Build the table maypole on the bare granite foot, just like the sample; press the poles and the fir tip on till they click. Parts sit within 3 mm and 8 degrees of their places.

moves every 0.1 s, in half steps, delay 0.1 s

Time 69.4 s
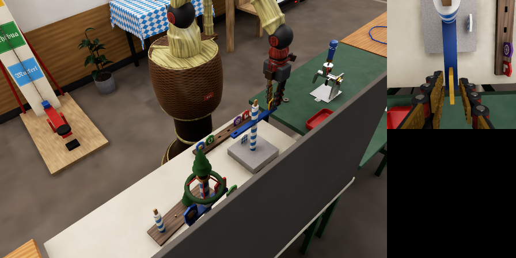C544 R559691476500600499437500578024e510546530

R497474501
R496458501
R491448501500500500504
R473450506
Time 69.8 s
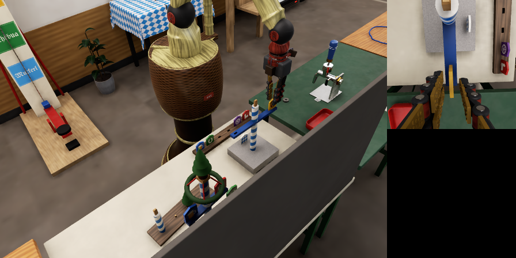C544 R559683476500600499437501578024e507542533

R453462510
R428482514
R409502514
R401520511
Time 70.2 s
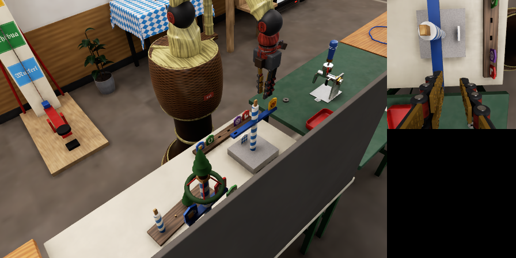C544 R545679479500600499437501578028e497538538

R403532508
R405542506
R408546503
R411552502500498500500
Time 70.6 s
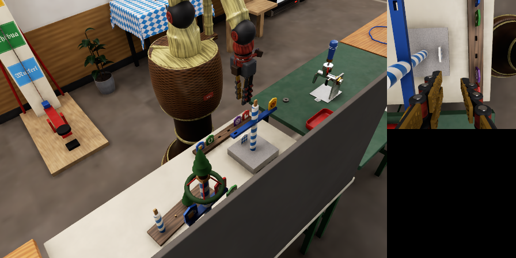C544 R524688480500600500437501578028e491538537

R411556500
R415560497
R420564494
R427564492e490534440
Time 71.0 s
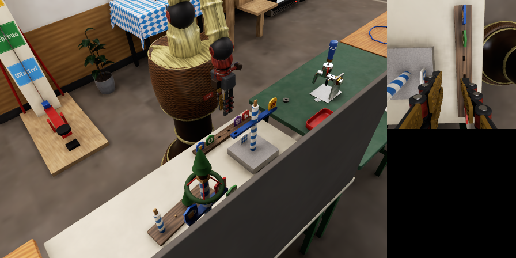C544 R506702480501600500437501577028e487543529

R434560491e488534441
R446550491499500502500e489532450
R458540494e492530460
R474526496
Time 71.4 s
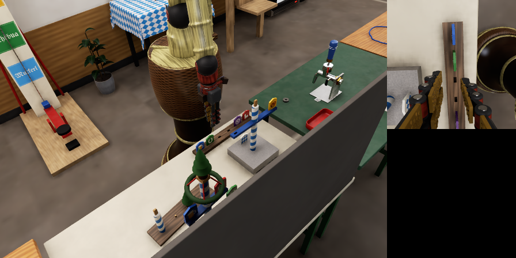C544 R493715478501600501437500577028e483549518

R486514497
R494506500
R497500501
hold
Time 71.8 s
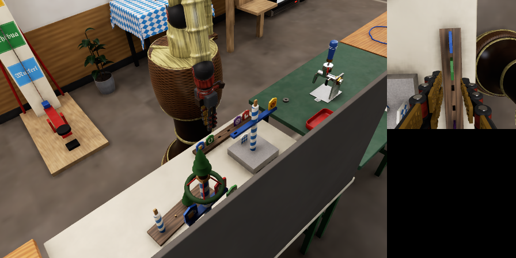C544 R492716477500600500437500577028e483551516

hold
hold
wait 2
R501498503
hold
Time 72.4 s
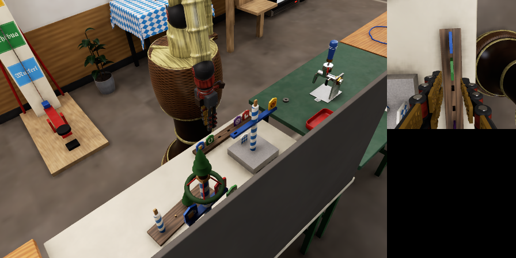C544 R492716477500600500437500577028e483551516

hold
hold
R499506502
R497516503
R497534503500498500500
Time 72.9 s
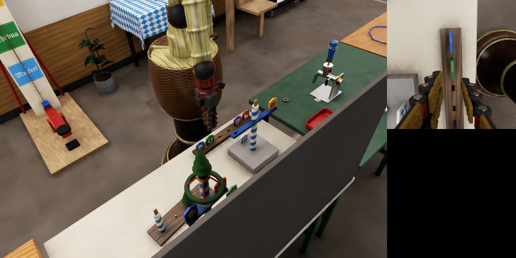C544 R492718477500600500437500577028e483552515

R497548501
R497556501
R497556503
R499546504
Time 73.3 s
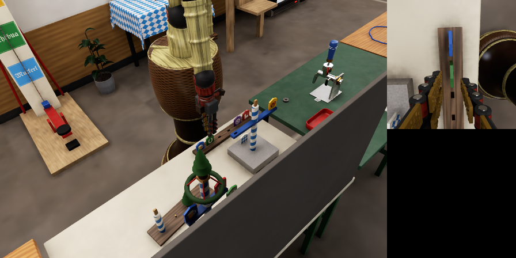C544 R492729477500600501436500577028e485561506

R499534502
R499528502
R499526504
R499520502
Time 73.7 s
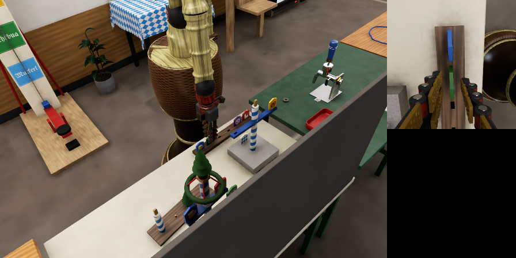C544 R492738478500600500436500577028e486568501

R500512500
R499504502
hold
R499498502500500500472
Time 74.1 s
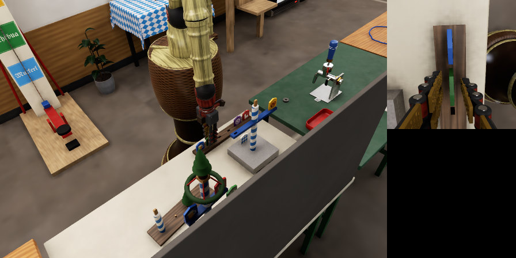C544 R492740477500600500436500577028e486569500

hold
hold
hold
hold
